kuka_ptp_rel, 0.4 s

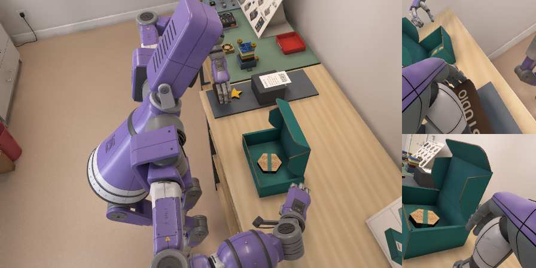R joints 126 100 -99 111 143 -53 -53, 407 -310 970, 5 45 -89, 65 66 37, 52, tips 15 13 125, 21 80 125, 4 80 125, -12 81 122. L joints 104 98 -74 134 123 -65 -59, 305 248 932, 0 -3 -100, -5 100 -3, 96, tips 15 18 120, 21 -112 120, 4 -111 123, -13 -109 120. Torso joints 361. Base. Camera 159 -756 1898, 3 64 -77, 98 -16 -10

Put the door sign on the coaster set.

R: GRIP(51.5)
L: PTP_REL {A1 4.41, A2 -13.70, A3 10.03, A4 3.78, A5 -7.85, A6 -6.22, A7 29.55}
